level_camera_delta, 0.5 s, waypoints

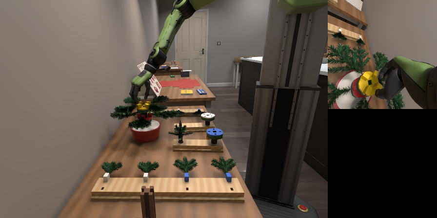R -125 238 876, -12 98 16, -77 1 -63, 38, tips 15 20 124, 24 74 126, 7 73 125, -10 40 66. Base. Camera 1170, -2 32 95, 100 5 0

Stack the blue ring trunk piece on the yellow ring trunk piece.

R518476427486492492551t500475500i500525500m500526500r500500500 B500500500
